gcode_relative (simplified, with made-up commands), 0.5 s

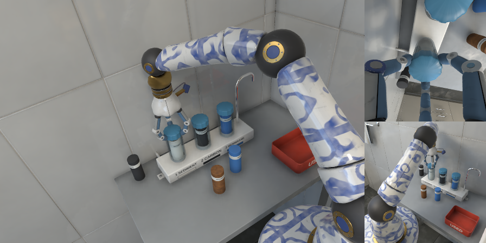R 594 137 175, 0 -1 -100, -96 27 -1, 49, tips 0 -32 145, 28 16 146, -29 17 146. Base. Camera -49 367 756, 72 -30 -63, -50 -85 -15

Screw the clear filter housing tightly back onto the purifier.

G91 G1 X0.2 Y-0.2 Z-0.5 A0.5 B-0.7 C-59.8 S34.2
M100 (index) -0.6 1.7 -0.1
